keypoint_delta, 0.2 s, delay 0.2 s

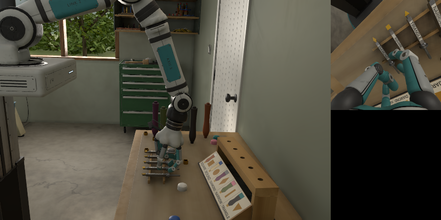R 4 488 979, -24 97 -1, 97 24 0, 54, tips 0 28 100, 24 -8 147, 23 31 146, -23 31 146, -24 -8 147. Base. Camera 1418, 1 27 96, 100 -3 0

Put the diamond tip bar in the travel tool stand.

R501525498498499502506500502i500500500m500501501r500501501l500500500
